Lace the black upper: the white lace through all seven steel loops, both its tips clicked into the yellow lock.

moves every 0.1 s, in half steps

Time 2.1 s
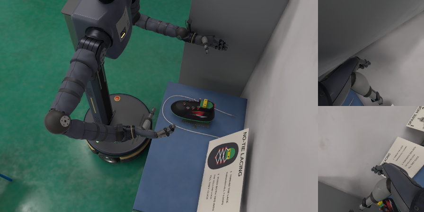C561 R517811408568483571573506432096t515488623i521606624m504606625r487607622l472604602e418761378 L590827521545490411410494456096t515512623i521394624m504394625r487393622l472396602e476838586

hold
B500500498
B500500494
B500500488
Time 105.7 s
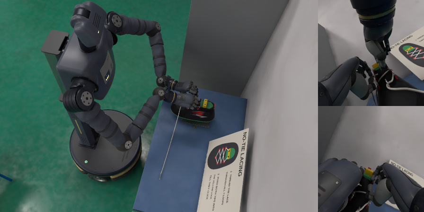C561 R565871461559581502579443478004t517533606i518561608m507543574r490540566l478540559e471861399 L568876472578547459456588518000t518463606i520448608m507456567r490458560l479459555e505844569

R496512517
R496516521
R499516521 L499500497
R503514518 L499500497
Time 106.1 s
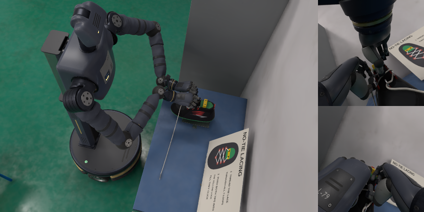C561 R564874465559581503579443478004t517533606i518561608m507543574r490540566l478540559e470862403 L567876472578547459456588518000t518463606i520448608m507456567r490458560l479459555e505844569

R507512512
R507508504
R506508502
hold
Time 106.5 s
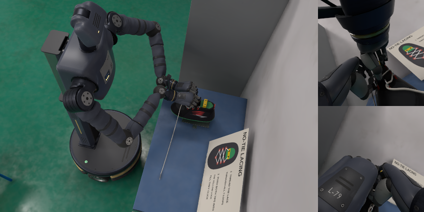C561 R566877467559581502579443478004t517533606i518561608m507543574r490540566l478540559e471862405 L567876472578547459456588518000t518463606i520448607m507456567r490458560l479459555e505844569

hold
hold
Rt500504500i500495500
hold
Rt500504500i500495500
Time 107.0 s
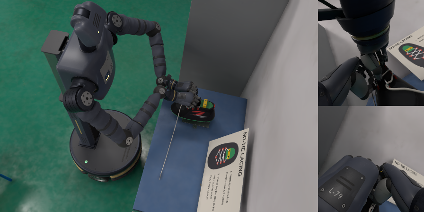C561 R566877467559581502579443478000t517536606i518557608m507543574r490540566l478540559e471862405 L567876472578547459456588518000t518463606i520448607m507456567r490458560l479459555e505844569

Ri501495500
Ri501495500
Rt500497499i500499499
Rt500499498i500499498m500500499r500500499l501500499 Lt501498499i500502499
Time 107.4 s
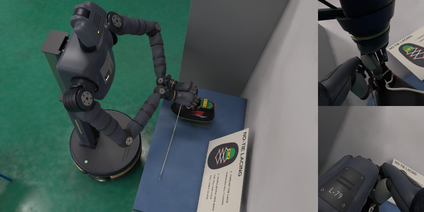C561 R566877467559581502579443478000t517537606i519553608m507543574r490540566l478540559e471862405 L567876472578547459456588518000t518463606i520448607m507456567r490458560l479459555e505844569

Rt501503498i501496498m500500497r500500497l501500498
Rt501505498i501496498l501500497
Ri501496499m500500497r500500497
Rt500505499i500495498m500500497r500500497l500500498
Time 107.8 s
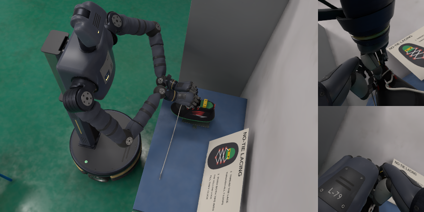C561 R566877467559581502579443478000t518537605i520552607m507543570r490540563l479540556e471862405 L567876472578547459456588518000t518463606i519448608m507456567r490458560l479459555e505844569

Rm500500497r500500497l500500498
Rt501505498m500500497r500500497l500501498
Rt501507496i502493495m500500497r500500497l500501498 Lt500499499i500501499
Rt501508496i502492495m500500497l500501498 Lt500500499i500501500
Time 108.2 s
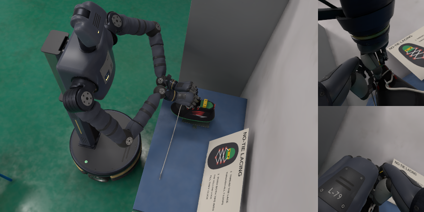C561 R566877466559581502579443478000t518538606i521552608m507543566r490540559l479541554e471862405 L567876472578547459456588518000t518464606i519448607m507456567r490458560l479459555e505844569

Rt501509496m500500497r500501497l500501498 Lt500502500i500498500
Ri499491494m500501498l500501498 Lt500503500i500497500
R500500514500498500500 L502500501t500504500i500495500
Rm500501499r499501499 Lt500504501i500495501
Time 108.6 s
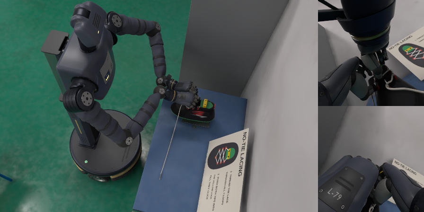C561 R566877467559581503579443477000t516539606i519552608m507544564r491541557l478542551e471862405 L567876472578547459456588518002t518468606i519444607m507456567r490458560l479459555e505844569

Lt500502500i499494500m500500501r500500501l500500501
Lt499499500i499496500m500500504r500501503l500500502
R499500497m500501499r500502499 L498498499499500502500m500500505r500502503
R499500497 L495498504m500500505r500502503
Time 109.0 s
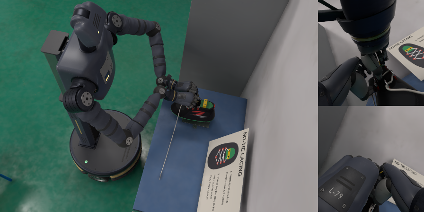C561 R566877467559581503579443478000t516539606i519552608m507545563r490542556l478542551e471862405 L567875472578547459456588517005t518468606i518439608m507456571r490459563l479459556e505844569

R499500494499502502500 L488494507498502506500m500500502r500500502l500500502
R498500489495502504500 L484486506497502512500m499500502r500500502
R495498485491502506500 L485480502493502515500
R496494481487504509500 L486482496489504517500l500501501
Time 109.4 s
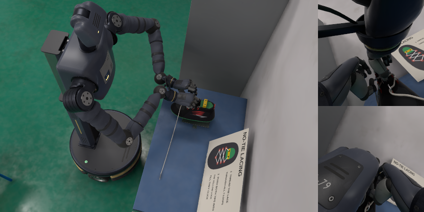C561 R565877464556583498581445479000t516539606i519552608m507545562r490543556l478542551e471862404 L564873473573552456448584515004t518467606i518439608m506457574r491460565l479460558e504842572

R494488480485504509500 L490488486484506514500e505490503
R491484480481504507500 L494492480481506512500
R491484480479506508500e518486495 L496494473479506510500l500501501
R490482479477506509500 L497494472476508511500
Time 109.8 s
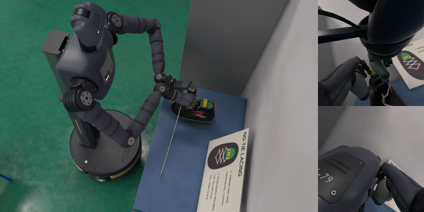C561 R563873459550585483583447483000t516539606i519552608m507545562r490543556l478542551e474860403 L562871467565552445441581506004t518467606i518439608m506457574r491460565l478461559e505842571

R491480477477506509500 L497494472476508511500
R491482477479506508500 L497494472477508509500
R490484479479506508500 L495494471477506509500
R491482477479506508500 L496494469477506509500
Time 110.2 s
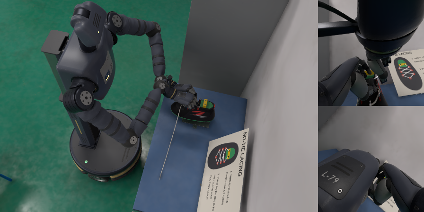C561 R561870454545584470586450488000t516539606i519552608m507545562r490543556l478542551e477857403 L561869461559547434436576496004t518467606i518439608m506457574r491460565l478461560e505844568

R493484481481506507500 L498496473480506509500
R495490485484504506500 L501498477484506506500
R496494491490502505500 L502502482491504504500
Rt503508495 L503504488
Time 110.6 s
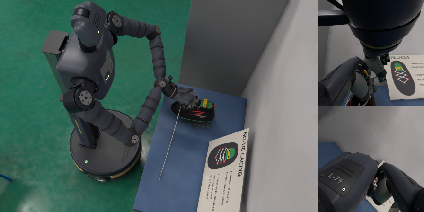C561 R559867450539582459588453491000t516539606i519552608m507545562r490543556l478542551e479856403 L561869456554541426431572490004t518467606i518439608m506457574r491460565l478461560e505847565

L504502493
Le508496495
Rt503508496i502492494 L500500500
L500500500
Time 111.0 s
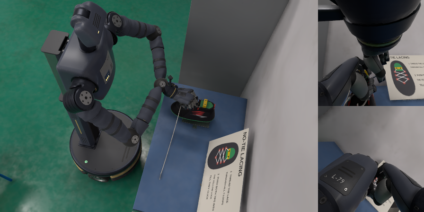C561 R559867450539582459588453491000t517538606i519552608m507545562r490543556l478542551e479856403 L561869455554541426431572490004t518467606i518439608m506457574r491460565l478461560e506847564

hold
R498498499
hold
L498500499
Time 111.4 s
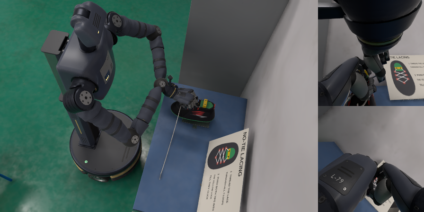C561 R559867450539582459588453491000t517538606i519552608m507545562r490543556l478542551e479856403 L561869455554541426431572490004t518467606i518439608m506457574r491460565l478461560e506847564

L499502497
L499504497t500495500i500505500
L499502497
hold
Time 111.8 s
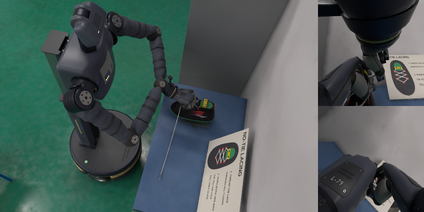C561 R559867450539582459588453491000t518538606i519552608m507545562r490543556l478542551e479856403 L561870455554541426431572490000t518463606i518443608m506457574r491460565l478461560e506847563

R500500500 Li501505500
Li501505500
Lt500499500i501505500
Lt500498500i500501500
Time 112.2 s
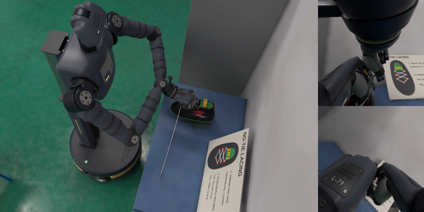C561 R559867450539582459588453491000t518538606i519552608m507545562r490543556l478542551e479856403 L561870455554541427431572490000t517463606i519447608m506457574r491460565l478461560e506847563

Lt500500499i500502498
Lt500498498i500504497m500500497r499499498l501499498
Lt501497497i501505496r500500497
Lt501495498i501506497m500500497l501499497
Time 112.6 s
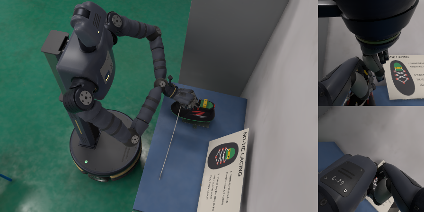C561 R559867450539582459588453491000t518538606i519552608m507545562r490543556l478542551e479856403 L561870455554541426431572490000t518463606i519447608m506456571r490460563l479460558e506847563

Lm500500497r500500497
Lm500500497r500500497l500500498
Lm500500497l500500498
Lm500500497r500500497l500500498
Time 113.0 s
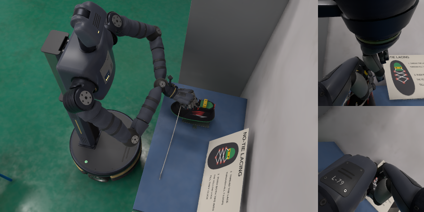C561 R559867450539582459588453491000t518538606i519552608m507545562r490543556l478542551e479856403 L561870455554541426431572490000t518463606i519447608m506456568r490460560l479460555e506847563

Rt501504498i501496498
Rt501500500i500499500 Lm500500497r500499497l500499498
Rt500498500i500502500
Rt500497500i499503500 Lm500500497l500499498
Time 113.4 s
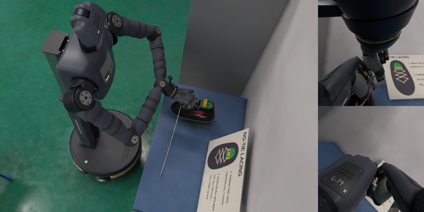C561 R559867450539582459588453491000t518537606i519552608m507545562r490543556l478542551e479856403 L561870455554541426431572490000t518463606i519448608m506456565r491459557l478459553e506847563

Rt500496500i500505500 Lm500499498r499499499l500499498
Rt500496500i499508500m500499505r500498504l501498502
Rt500498500m500498507r500499503l500499503
Rm500499508r500498507l500498506 Lr500499499
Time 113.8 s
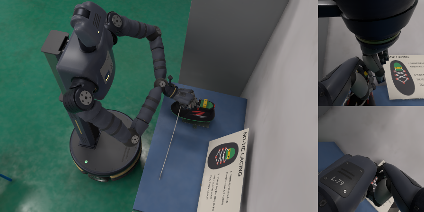C561 R559867450539582459588453491004t518533606i518560608m507544568r490542559l478540554e479856403 L561870454554541426431572490000t518463606i519448608m506455563r490458557l478458551e506847563

Rm499500506r500499504
Rm499500505r500500504l500500503
R499498497m500500502r500500502l501500502
R496496491m500500502r500500502
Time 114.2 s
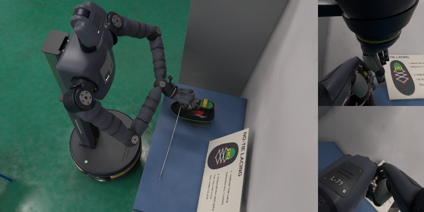C561 R559867450539582459588453491004t518533606i518561608m506544573r490541564l478540558e479856403 L561870455554541426431572490000t518463606i519448608m506455563r490458556l478458551e506847563

R493492481501500498500
R491490473507500497500r500500502l500500501 L500498500497498501500
R490492463515498495500r500499501e481500455 L498494499496496502500
R492496457521496492500r500499501 L498490499496494502500
